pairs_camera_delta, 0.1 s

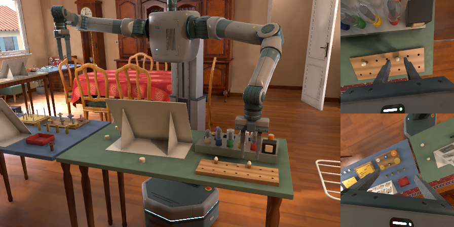R -628 -329 1657, 2 95 30, 64 21 -74, 128. L 334 177 1166, 2 96 29, 94 8 -32, 47. Base. Camera 1394, -2 -96 -29

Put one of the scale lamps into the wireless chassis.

R: position x=+0 y=+0 z=+0 rotation rx=+0.0 ry=+0.0 rz=-0.1 | L: position x=+0 y=+11 z=+3 | base forward=+0 left=+0 turn_left=+0.0
